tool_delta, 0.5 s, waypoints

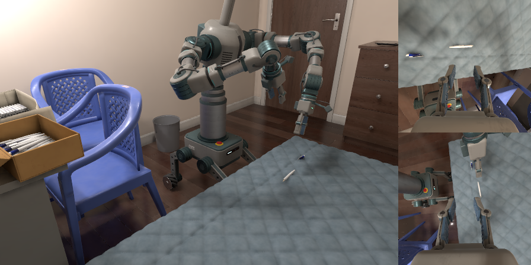R 300 313 1052, 31 84 45, 63 17 -76, 40. L 435 493 1122, -23 94 -26, -62 -35 -70, 40. Base. Camera 691, -1 40 92, 100 2 0

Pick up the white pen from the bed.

R460579674486436479500 L499500500500500500500 B500500500
